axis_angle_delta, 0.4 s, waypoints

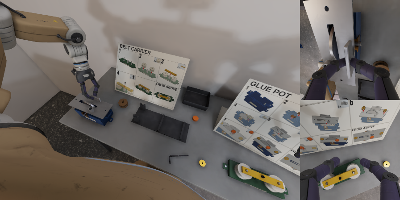R 349 -429 1017, 32 -14 -94, -41 -91 0, 39, tips 0 -28 146, 0 28 146. L 325 455 967, -28 -18 -94, 96 -2 -29, 1, tips 0 7 144, 0 -11 146. Base. Head 23 53. Camera 86 30 1442, 56 23 -80, 39 -92 0

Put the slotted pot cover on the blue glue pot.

right position: 0.0 0.0 0.0; gripper: 4.0; thumb: 0.0 0.0 -0.1; index: 0.0 0.0 0.0
left position: -0.1 0.1 -0.2; rotation: 0.39 -0.92 0.03 0.4; gripper: 0.0; thumb: 0.0 -2.3 -1.4; index: 0.0 4.2 -3.2
